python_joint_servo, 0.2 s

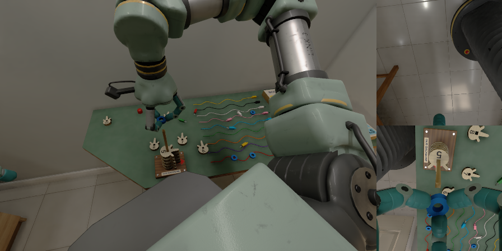R joints 118 38 -97 127 -99 102 -75, 360 -140 280, 0 0 -100, 65 -76 0, 20, tips 0 -19 132, 16 8 132, -15 8 132. L joints 125 54 -94 126 -101 120 -58, 348 241 339, 0 0 -100, 0 -100 0, 142, tips 0 82 147, 71 -41 147, -71 -41 147. Torso joints 327. Base. Head -34 50. Camera 89 -42 597, 53 -36 -77, -56 -83 0
right.servo_j([2.053, 0.663, -1.699, 2.225, -1.723, 1.782, -1.317])
right.gripper.move(0.020)
right.move_thumb(0.000, -0.019, 0.132)
right.move_index(0.016, 0.008, 0.132)
right.move_middle(-0.015, 0.008, 0.132)
left.servo_j([2.176, 0.942, -1.642, 2.191, -1.758, 2.103, -1.016])
left.gripper.move(0.142)
left.move_thumb(0.000, 0.082, 0.147)
left.move_index(0.071, -0.041, 0.147)
left.move_middle(-0.071, -0.041, 0.147)
torso.move(0.327)
base.move(0.000, 0.000, 0.000)
head.move(-0.599, 0.877)

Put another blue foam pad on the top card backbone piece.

right.servo_j([2.026, 0.667, -1.712, 2.243, -1.750, 1.761, -1.292])
right.gripper.move(0.005)
right.move_thumb(0.000, -0.016, 0.131)
right.move_index(0.013, 0.006, 0.130)
right.move_middle(-0.012, 0.006, 0.130)
